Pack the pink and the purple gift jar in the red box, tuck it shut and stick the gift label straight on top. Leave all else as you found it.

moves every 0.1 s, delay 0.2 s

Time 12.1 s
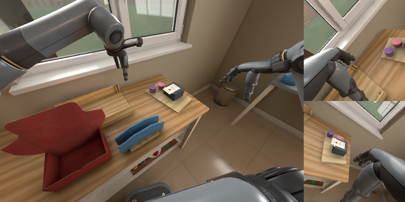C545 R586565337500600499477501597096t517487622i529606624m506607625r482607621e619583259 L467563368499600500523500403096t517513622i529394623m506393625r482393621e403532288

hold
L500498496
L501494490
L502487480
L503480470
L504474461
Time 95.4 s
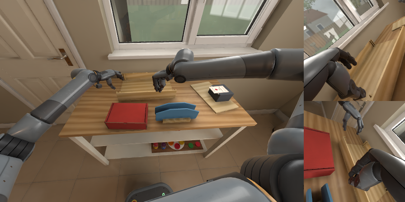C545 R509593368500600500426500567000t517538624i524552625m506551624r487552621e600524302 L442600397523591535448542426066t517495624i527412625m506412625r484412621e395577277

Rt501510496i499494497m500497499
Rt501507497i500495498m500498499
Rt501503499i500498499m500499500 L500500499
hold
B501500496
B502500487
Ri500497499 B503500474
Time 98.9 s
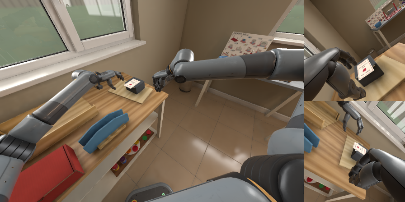C545 R509593368500600500426500567000t517540623i524552625m506550625r487552621e600524302 L443602398525589537449545427062t517493624i527414625m506414625r484414621e397580276

L509524511510500493500t500496500i500504500m500505500r500505500
L510520513510500493500t500496500i500504500m500505500r500505500
L510515514509500494500t500496500i500505500m500505500r500505500
L510511514508500495500t500496500i500505500m500505500r500505500
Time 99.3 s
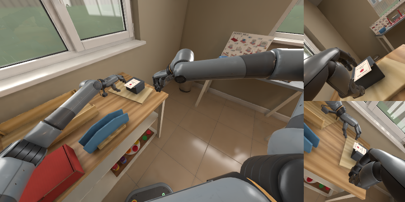C545 R509593368500600500426500567000t517540623i524552625m506550625r487552621e600524302 L448613403535580550455561435050t517487624i527419625m506421625r485421621e403588277

L509508513506500496500t500496500i500505500m500505500r500505500
L507504511504500497500t500496500i499506500m500505500r500505500
L506501509503500498500t500496500i499506500m500505500r500505500
L505499507502500499500t500496500i499506500m500505500r500505500
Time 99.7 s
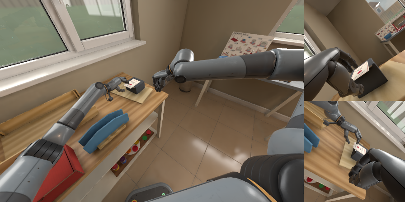C545 R509593368500600500426500567000t517540623i524552625m506550625r487552621e600524302 L452616409540572556459569441040t517483624i526425625m506427625r485427621e412591280

L504497505t500495500i499506500m500505500r500505500
L503495504501500500500t500495500i499506500m500505500r500505500
L502496502t500495500i499506500m500505500r500505500
L501497501t500495500i499506500m500505500r500506500
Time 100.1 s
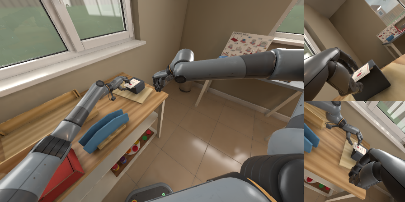C545 R509593368500600500426500567000t517540623i524552625m506550625r487552621e600524302 L454616411540571558459570442030t517479624i525432625m506432625r486432621e415591283

L500498501t500495500i499506500m500505500r500506500
Lt500495500i499507500m500505500r501506500
Lt500494500i499507500m500505500r501506500
Lt500494500i499507500m500505500r501506500
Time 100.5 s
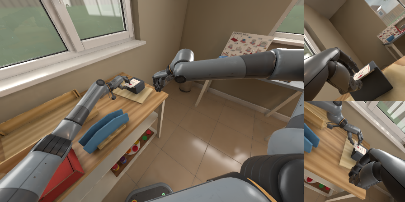C545 R509593368500600500426500567000t517540623i524552625m506550625r487552621e600524302 L454615412541571558459571442018t517473624i525439625m506438625r486439621e415590283

Lt500494500i499506500m500506500r501506500
Lt500494500i500504499m500506500r500505500
Lt500494500i500503499m500505500
Lt499494499
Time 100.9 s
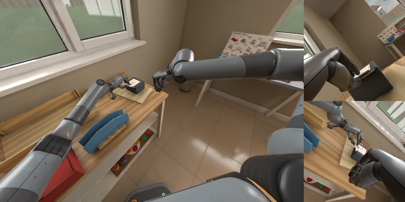C545 R509593368500600500426500567000t517540623i524552625m506550625r487552621e600524302 L454615412541571558459571442002t517466624i524447625m506446625r487447621e415590283

Lt500496499i500504499m500501499r500504500
Lt501491497i499508498m500503498r500504500
L500500500t501486495i499511496m500505497r500504499
Lt502484494r500504498
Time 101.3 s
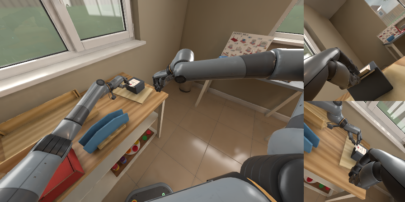C545 R509593368500600500426500567000t517540623i524552625m506550625r487552621e600524302 L454615412540571558459571442000t517464624i524449625m506448625r487450622e415590283

Lt502483494i499511496
hold
hold
L500499500
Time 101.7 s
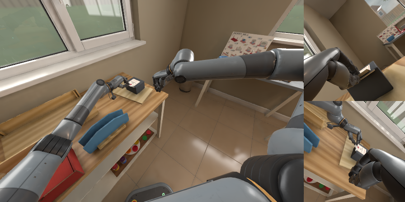C545 R509593368500600500426500567000t517540623i524552625m506550625r487552621e600524302 L454615412541571558459571442000t517462624i524450625m506449624r487450621e415590283

L500497500499500500500
L501493501499500501500m500503499
L502488503498500501500
L503484504498500501500
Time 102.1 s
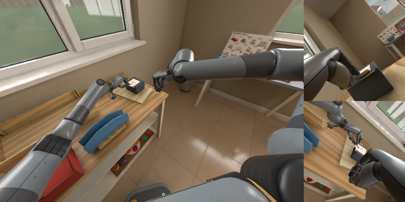C545 R509593368500600500426500567000t517540623i524552625m506550625r487552621e600524302 L454614412541571558459570442000t517463624i524450625m506449624r487451621e414589283

L503482505498499502500
L504478506498499502500e494483508
L505475507497500502500
L506474508
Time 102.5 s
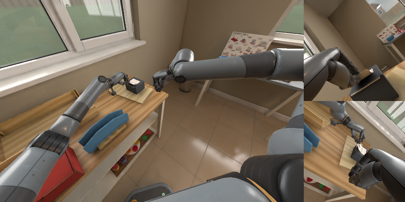C545 R509593368500600500426500567000t517540623i524552625m506550625r487552621e600524302 L456607414538574556458568440000t517462623i524451625m506449624r487453620e413584286

L506477508498500501500
L505483506
L503488504499500501500
hold
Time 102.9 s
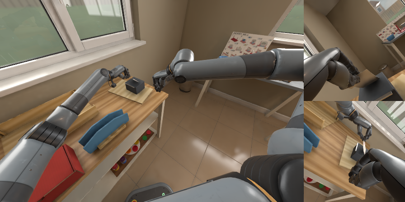C545 R509593368500600500426500567000t517540623i524552625m506550625r487552621e600524302 L458597417537576553457565438000t517462623i524451625m506449625r487453620e414577290

hold
hold
hold
L501493501497500502500
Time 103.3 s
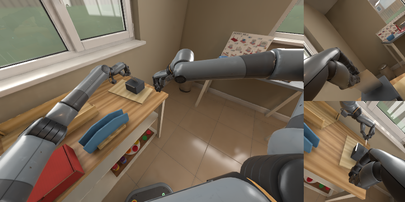C545 R509593368500600500426500567000t517540623i524552625m506550625r487552621e600524302 L458595418537577553456564437000t517462623i524451625m506449625r487453620e414576290

L502486501493500504500
L502480497488498508500
L500479490483495511500
L497483478481490511500
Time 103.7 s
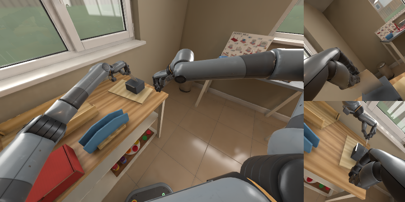C545 R509593368500600500426500567000t517540623i524552625m506550625r487552621e600524302 L459590417531584545453555431000t517462623i524451625m506449625r487453620e414570292

L494492465481485510500
L490501454485480507500
L488506447492478504500t504485494m500504498
L487510443501477501500
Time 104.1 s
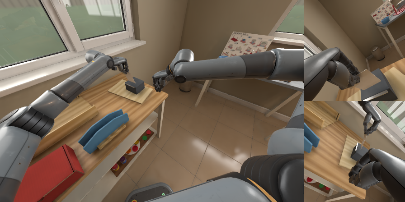C545 R509593368500600500426500567000t517540623i524552625m506550625r487552621e600524302 L456586406513595528460530413000t517462623i524451625m506449625r487453620e404564288

L488511442510478499500
L490510446518480499500
L491509451523482499500
L493508460524485499500
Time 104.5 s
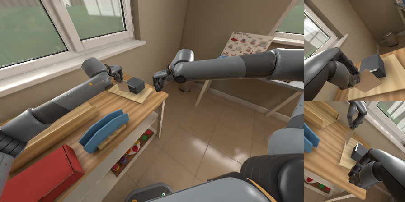C545 R509593368500600500426500567000t517540623i524552625m506550625r487552621e600524302 L450590383502593537490537407000t517462623i524451625m506449624r487453620e390577270

L495507468523489500500e499533464
L497506477517492501500
L498504485511495501500
L499503494
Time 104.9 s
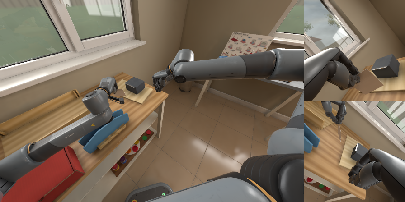C545 R509592368500600500426500567000t517540623i524552625m506550625r487552621e600524302 L447592367491574567509567427000t517462623i524451625m506449624r487453620e388590255

L500502498501499500500
L500501500
hold
hold
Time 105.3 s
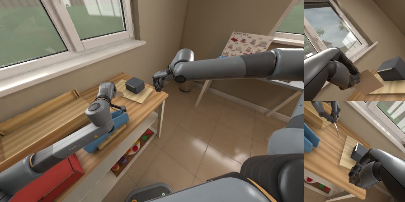C545 R509592368500600500426500567000t517540623i524552625m506550625r487552621e600524302 L447592365490571570511571430000t517462623i524451625m506449624r487453620e389593253

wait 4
R499499499 B499500503
B495500512
B490500525
L498499498 B484499540
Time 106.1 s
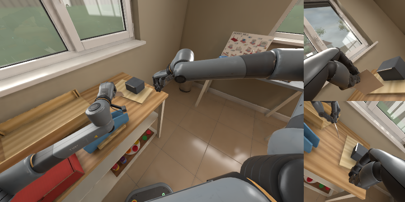C545 R509592368500600500426500567000t517540623i524552625m506550625r487552621e600524302 L447592365490571570511570430000t517462623i524451625m506449624r487453620e389593251

R498499498 B479499552
B475499561
B472498567
L500499499 B470498573
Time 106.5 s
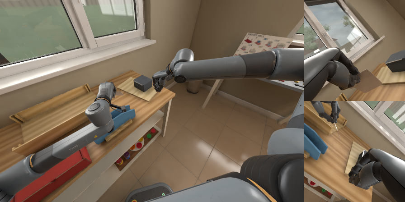C545 R509592368500600500426500567000t517540623i524552625m506550625r487552621e600524302 L446592365490571570511570430000t517462623i524451625m506449624r487453620e389592252

R500499499 B469498576
B468498577
L500500499 B468498577
R500500500 B469498573
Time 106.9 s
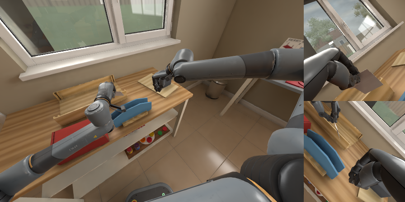C545 R509592368500600500426500567000t517540623i524552625m506550625r487552621e598524303 L446592365490571570511570430000t517462623i524451625m506449624r487453620e388592247

B472498567
B476498558
R502501501 B480499547
L502501502 B485499535
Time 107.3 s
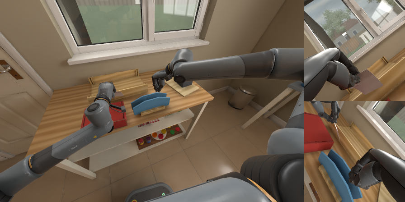C545 R509592368500600500426500567000t517540623i524552625m506550625r487552621e600524303 L446592365490571570511571430000t517462623i524451625m506449624r487453620e389592253

B490499523
R501500501 L502500501 B495499511
R502500501 L501500502
hold
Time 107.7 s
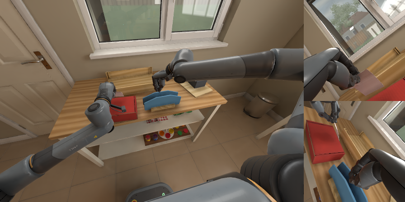C545 R509592368500600500426500567000t517540623i524552625m506550625r487552621e600524302 L446592365490571570511571430000t517462623i524451625m506449624r487453620e389593253

hold
hold
R499500499 L500500499
hold
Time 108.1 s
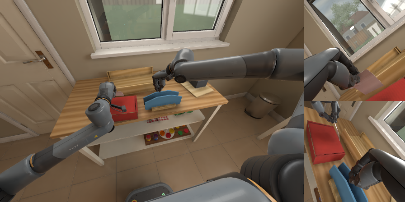C545 R509592368500600500426500567000t517540623i524552625m506550625r487552621e600524301 L446592365490571570511570430000t517462623i524451625m506449624r487453620e389593253

hold
hold
R493502501500498500500 L499500499 B500500500
R484504503500496500500 L498500498
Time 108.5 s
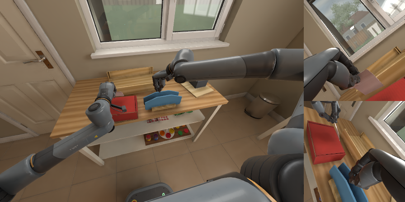C545 R509592368500600500426500567000t517540623i524552625m506550625r487552621e600524302 L447592365490571570511571430000t517462623i524451625m506449624r487453620e389593253

R471509506500493500500 L498500498
R459513508500490500500 L498500499
R450516510500488500500
R446516511501487500500e454508531
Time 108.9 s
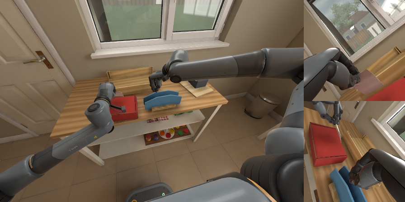C545 R498596370500600500419500559000t517540623i524552625m506550625r487552621e592526310 L446592365489571570511571430000t517462623i524451625m506449624r487453620e388593252

R448515510501488500500 L500500500
R454513508501489500500
R466510506500492501500
R479507504500495501500
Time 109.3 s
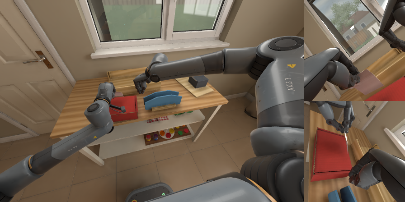C545 R478602374501600500411501545000t517540623i524552625m506550625r487552621e573530321 L446593364489571570511570430000t517462623i524451625m506449624r487453620e388592252

R491503502
R498500501501499500500
hold
hold
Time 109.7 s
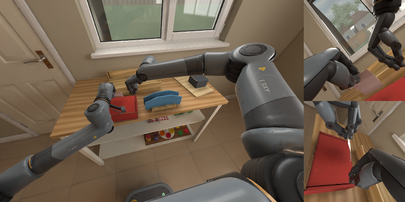C545 R470605376500600500408500539000t517540623i524552625m506550625r487552621e568533324 L446592364490571570511571430000t517462623i524451625m506449624r487453620e388592252

L500503500500499500500
R500500500 L501506501500497500500
R497501499 L502510502500496499500
R494502499500499500500 L502513502500496499500
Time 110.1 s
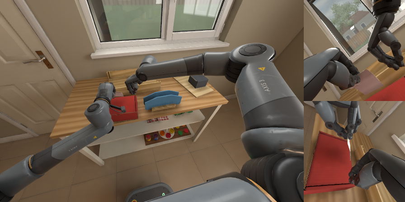C545 R470605376500600500408500539000t517540623i524552625m506550625r487552621e568533324 L446594365488571570512571430000t517462623i524451625m506449624r487453620e389594252

R487504499500498500500 L501514499501497499500
R479506498500497500500 L501514496
R472508497500496500500e475507506 L501515491
R469510497500496500500e472507505 L501515488
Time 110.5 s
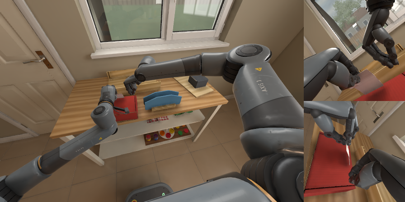C545 R464606375500600500407500536000t517540623i524552625m506550625r487552621e563535325 L447599364486571570516571431000t517462623i524451625m506449624r487453620e392597251

R470511497500496500500e472509504 L502516487
R474513497500496500500 L502518488
R480514497 L502519490e499503491
R485515497 L501518492e500502493
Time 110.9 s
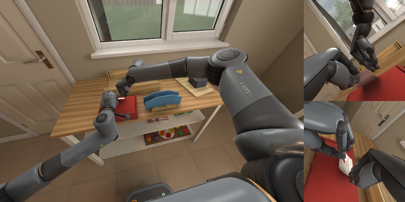C545 R452611374501600500405501530000t517540623i524552625m506550625r487552621e552539327 L447606359486570570516571431000t517462623i524451625m506449624r487453620e392600247

R490514498 L501516494e501503494
R494513498 L501512496e502503496
R496510498 L501507498e501501498
R497506499
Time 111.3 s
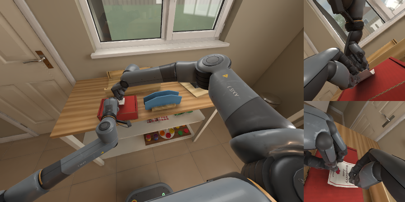C545 R447617373500600500405500530000t517540623i524552625m506550625r487552621e547542327 L448613357486570570516571431000t517462623i524451625m506449624r487453620e392601244

R499502500
hold
L500500500
hold
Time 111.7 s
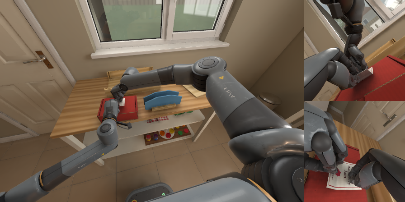C545 R446619373500600500405500530000t517540623i524551625m506550625r487552621e545543327 L448614356486570570516571431000t517462623i524451625m506449624r487453620e392601244

R500500500
R500501500
R500503500
R500504500500499500500t501506498i500496498m500499499
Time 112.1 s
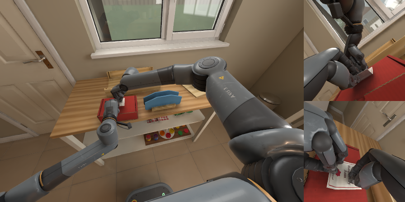C545 R446619373500600500405500530000t517540623i524551625m506550625r487552621e546543327 L448614356486570570516571431000t517462623i524451625m506449624r487453620e392601244

Rt501511496i499493497m500497498
R500504500500500500500t502515494i499491496m500496498
hold
R501504500
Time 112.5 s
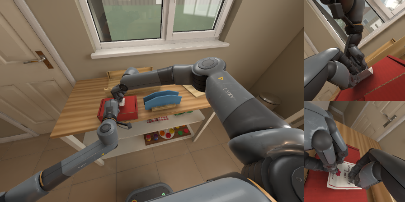C545 R446619373500600500404500530000t516542623i524551624m506550624r487552621e545544327 L448614356486570570516571431000t517462623i524451625m506449624r487453620e392601244

hold
hold
hold
hold
Lt502493498i500505498m500502499
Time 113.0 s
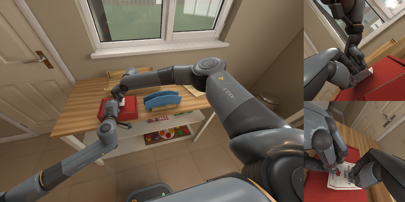C545 R446619373500600500404500530000t516542623i524551624m506549624r487552621e545544327 L448614356486570570516571431000t517462623i524451625m506449624r487453620e392601244

Lt499500500i500499500m500501500
Lt500501500m500499500r500499500
Lt500501500i500498501m500498500r500498500
Lt500501499i500496501m500497500r500497500
Lt500502499i500495501m500496500r500496500
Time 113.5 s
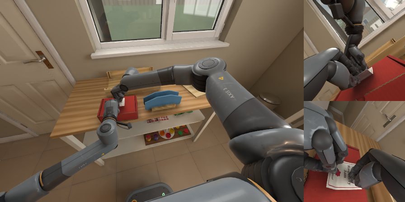C545 R446619373500600500404500530000t516542623i524551624m506549624r487552621e545544327 L448614356486570570516571431000t517465624i524451625m506448624r487452620e392601244

Lt500509500i501485500m500490500r499486501
Lt500511500i502483500m500490500
Lt500511500i501490499r499488501
Lt500508500i501495500
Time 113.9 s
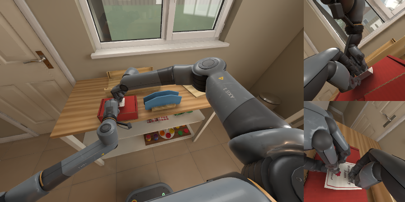C545 R446619373500600500404500530000t516542623i524551624m506549624r487552621e546544327 L448614356486570570516571431018t517473623i525438625m506438624r486440621e392601244

Li500499500
Lt500502500
hold
L501498498t500499500
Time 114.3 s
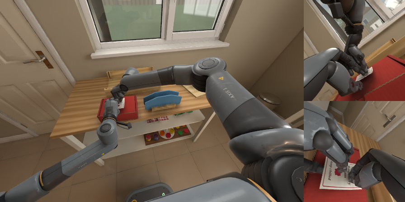C545 R446619373500600500404499530000t516542623i524551624m506549624r487552621e546544327 L448614357486570570516571431025t517478623i525436625m506436624r486436621e392601244

L501497494
L502497490t499499500
L502497487t499499500
L502497485t500497500
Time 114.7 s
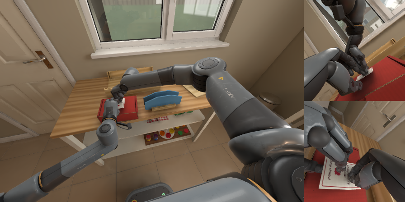C545 R446619373500600500404500530000t516542623i524551624m506549624r487552621e546544327 L448613354486570570516571431024t517476623i525436625m506436624r486436621e392601243

L502499486t500495500
R501504500 L502499490t500495500
L501500494
hold
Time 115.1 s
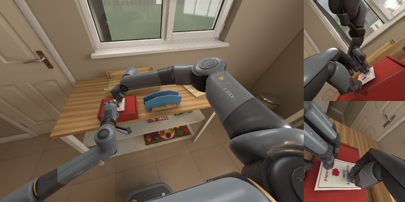C545 R446619373500600500404500530000t516542623i524551624m506549624r487552621e545544327 L449612349486570570516571432020t517472623i525436625m506436624r486436621e391601239

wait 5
L500501501
hold
hold
L500500501
Lt500503500i500497500m500496500r500496500
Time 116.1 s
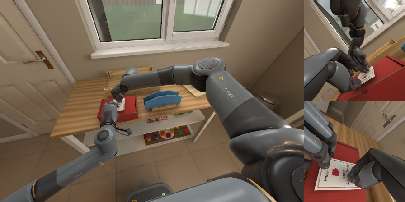C545 R446619373500600500404500530000t516542623i524551624m506549624r487552621e546544327 L449612348486570570516571431018t517471623i525436625m506436624r486436621e391601238

R501502498 L496498498499500500500t500508500i501492500m500492500r499492500
R501499495 L491496494498501500500m500492500e489489493
R502497490 L482491490498503500500e481479485
R502495486m500497498 L474487487498504500500e475470477
R502499486 L467486487496506499500e472459472
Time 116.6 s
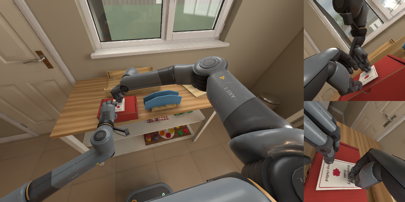C545 R447619370500600500404500530000t516542623i524551624m506549624r487552621e547542327 L445611346488572568515569430033t517478623i526428625m506428624r485428621e386596235

R502504487 L462485491495507499500e472449472
R501507492499500500500 L458485497494508500500e476442474
R501507496 L457486502494509500500e482439478
R501504497 L459487504494509500500e489445481
